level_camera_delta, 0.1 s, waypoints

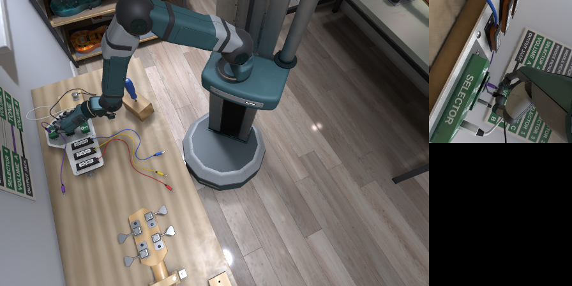R -566 822 474, -88 34 34, -38 -8 -92, 0, tips 17 35 107, 22 55 109, 6 45 62. Base. Camera 1712, 3 90 43, 100 -3 0

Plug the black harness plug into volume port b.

R499508500497500504500t503510494i499491494m500500500 B500500499
